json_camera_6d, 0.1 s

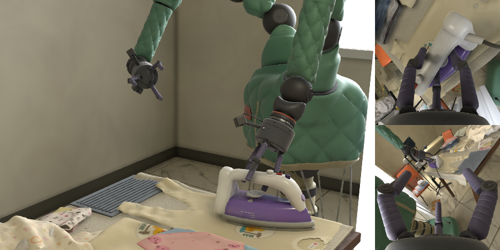R -111 -130 1867, 28 32 -91, -96 5 -27, 102. L 155 130 1385, -46 87 -19, -54 -10 84, 52. Camera 585, 1 -97 -26
{"right": {"position": [-0.111, -0.130, 1.867], "rotation": [0.042, -0.947, -0.318, -0.960, 0.049, -0.275], "gripper": 0.102}, "left": {"position": [0.155, 0.130, 1.385], "rotation": [-0.709, -0.481, -0.516, -0.538, -0.104, 0.836], "gripper": 0.052}}

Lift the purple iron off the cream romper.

{"right": {"position": [-0.111, -0.130, 1.867], "rotation": [0.043, -0.948, -0.317, -0.960, 0.048, -0.275], "gripper": 0.102}, "left": {"position": [0.156, 0.130, 1.384], "rotation": [-0.709, -0.480, -0.517, -0.538, -0.104, 0.836], "gripper": 0.012}}
